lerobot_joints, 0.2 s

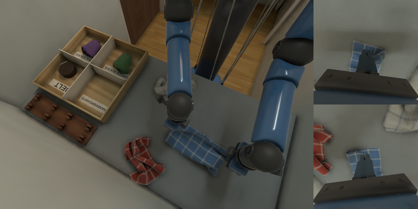R joints -28 20 68 0 -88 -56, 492 6 86, -2 0 -100, -99 10 2, 2. L joints 5 14 76 0 -91 -100, 516 252 86, -1 0 -100, 100 -9 -1, 2. Torso joints 787. Base. Camera 665 47 731, -31 -22 -93, -49 87 -4
{"right_j1.pos": -28.1, "right_j2.pos": 19.7, "right_j3.pos": 67.6, "right_j4.pos": 0.3, "right_j5.pos": -88.3, "right_j6.pos": -56.3, "right_grip.pos": 2, "left_j1.pos": 4.8, "left_j2.pos": 13.8, "left_j3.pos": 76.0, "left_j4.pos": 0.0, "left_j5.pos": -90.6, "left_j6.pos": -100.2, "left_grip.pos": 2, "t1.pos": 786.6, "forward.pos": 0.0, "left.pos": 0.0, "turn_left.pos": 0.0}

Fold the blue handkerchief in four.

{"right_j1.pos": -28.4, "right_j2.pos": 19.0, "right_j3.pos": 66.4, "right_j4.pos": 0.8, "right_j5.pos": -86.6, "right_j6.pos": -55.6, "right_grip.pos": 0, "left_j1.pos": 5.1, "left_j2.pos": 13.3, "left_j3.pos": 74.6, "left_j4.pos": -0.1, "left_j5.pos": -88.9, "left_j6.pos": -101.0, "left_grip.pos": 1, "t1.pos": 786.6, "forward.pos": 0.0, "left.pos": 0.1, "turn_left.pos": 0.0}
